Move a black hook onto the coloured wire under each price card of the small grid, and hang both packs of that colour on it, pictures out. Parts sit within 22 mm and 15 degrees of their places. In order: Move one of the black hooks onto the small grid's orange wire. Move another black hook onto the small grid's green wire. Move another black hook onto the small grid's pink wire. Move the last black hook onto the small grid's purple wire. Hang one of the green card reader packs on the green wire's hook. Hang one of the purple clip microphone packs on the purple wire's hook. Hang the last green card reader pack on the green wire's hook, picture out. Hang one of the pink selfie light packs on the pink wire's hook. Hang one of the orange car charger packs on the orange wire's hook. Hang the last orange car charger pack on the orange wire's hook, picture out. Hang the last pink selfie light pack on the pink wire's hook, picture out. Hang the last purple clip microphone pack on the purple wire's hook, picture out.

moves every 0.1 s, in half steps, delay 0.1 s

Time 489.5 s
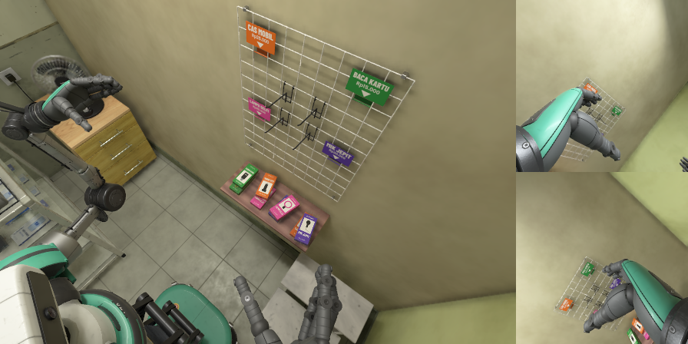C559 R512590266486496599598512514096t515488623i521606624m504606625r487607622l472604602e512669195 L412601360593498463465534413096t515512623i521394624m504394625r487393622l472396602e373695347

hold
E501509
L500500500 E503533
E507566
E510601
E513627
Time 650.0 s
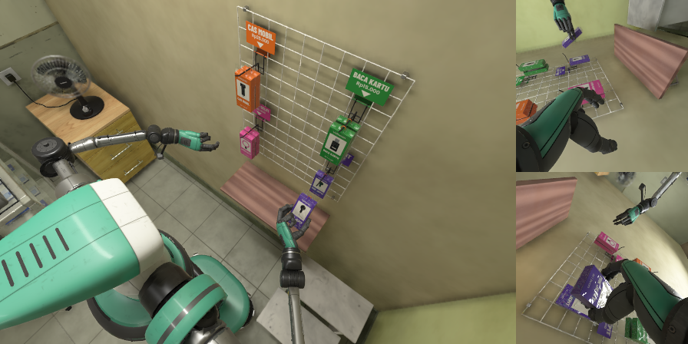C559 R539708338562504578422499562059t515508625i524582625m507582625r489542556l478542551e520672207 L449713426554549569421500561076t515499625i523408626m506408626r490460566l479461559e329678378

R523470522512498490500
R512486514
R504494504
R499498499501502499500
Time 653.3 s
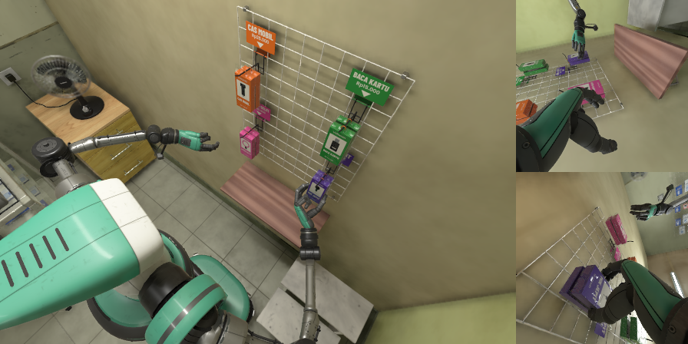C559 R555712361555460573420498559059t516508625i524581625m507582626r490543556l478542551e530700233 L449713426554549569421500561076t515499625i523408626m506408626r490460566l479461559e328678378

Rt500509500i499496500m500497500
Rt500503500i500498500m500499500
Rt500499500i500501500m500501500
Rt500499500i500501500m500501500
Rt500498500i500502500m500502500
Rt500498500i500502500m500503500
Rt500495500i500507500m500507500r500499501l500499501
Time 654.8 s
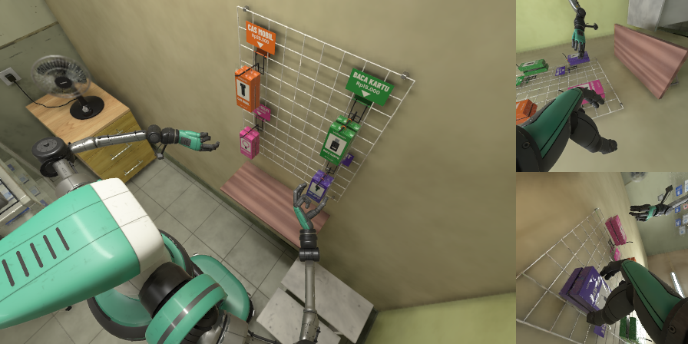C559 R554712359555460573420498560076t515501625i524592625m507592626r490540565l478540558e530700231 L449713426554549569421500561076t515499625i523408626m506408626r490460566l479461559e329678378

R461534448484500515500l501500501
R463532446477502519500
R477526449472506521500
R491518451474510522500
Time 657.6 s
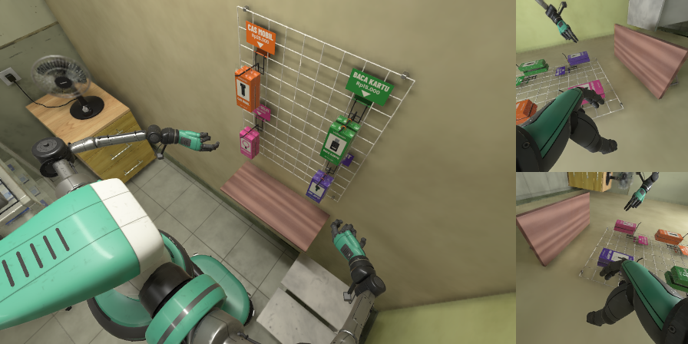C559 R582713322553551568421500562076t515501625i524592625m507592626r490540566l479539560e524639231 L449713426554549569421500561076t515499625i523408626m506408626r490460566l479461559e328678378

hold
R500500500
hold
hold
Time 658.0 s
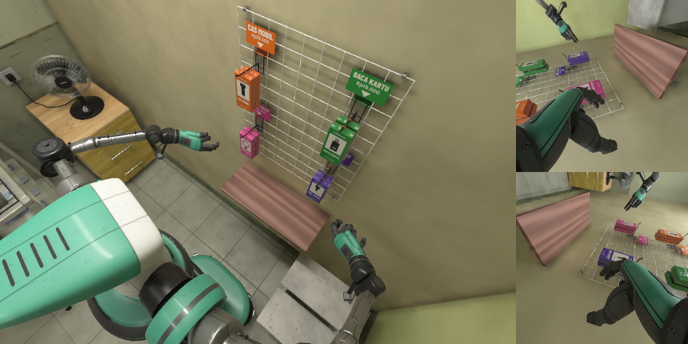C559 R582713322554551568422500562076t515501625i524592625m507592626r490540566l479539560e524639230 L449713426554549569421500561076t515499625i523408626m506408626r490460566l479461559e328678378

hold
hold
hold
hold
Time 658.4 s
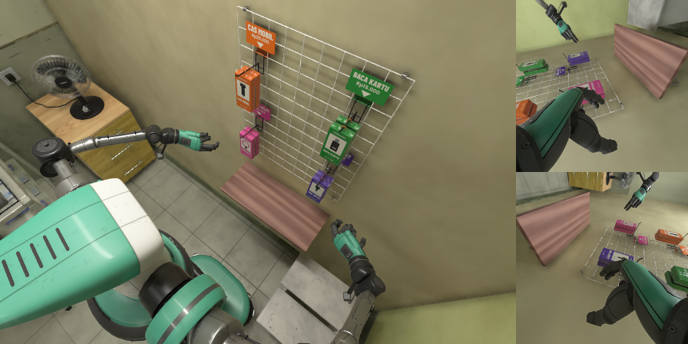C559 R582713322554551568422500562076t515501625i524592625m507592626r490540566l479539560e524639230 L449713426554549569421500561076t515499625i523408626m506408626r490460566l479461559e328678378

done
